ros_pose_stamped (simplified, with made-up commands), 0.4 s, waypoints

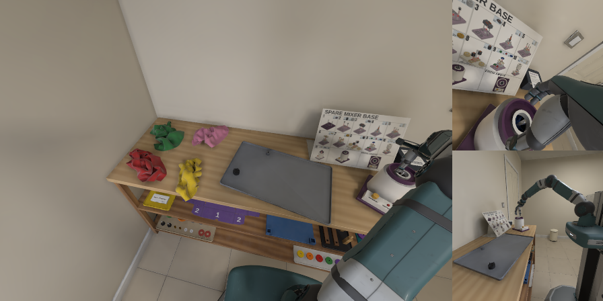R 633 -437 218, 1 1 -100, 77 -63 1, 74, tips 15 4 124, 24 93 125, 7 94 125. Base. Camera 19 190 780, 69 15 -71, 21 -98 0
pose: {position: {x: 0.6332, y: -0.4366, z: 0.2177}, orientation: {x: 0.904, y: 0.428, z: 0.006, w: 0.000}}
gripper: {position: 0.0740}
thumb: {thumb_x: 0.0154, thumb_y: 0.0043, thumb_z: 0.1241}
index: {index_x: 0.0239, index_y: 0.0931, index_z: 0.1253}
middle: {middle_x: 0.0066, middle_y: 0.0935, middle_z: 0.1250}
base: {forward: 0.0000, left: 0.0000, turn_left: 0.000}

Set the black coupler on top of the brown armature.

pose: {position: {x: 0.6290, y: -0.3160, z: 0.1952}, orientation: {x: 0.870, y: 0.494, z: 0.006, w: 0.003}}
gripper: {position: 0.0513}
thumb: {thumb_x: 0.0153, thumb_y: 0.0140, thumb_z: 0.1243}
index: {index_x: 0.0239, index_y: 0.0796, index_z: 0.1254}
middle: {middle_x: 0.0066, middle_y: 0.0803, middle_z: 0.1251}
base: {forward: -0.0002, left: 0.0000, turn_left: 0.000}
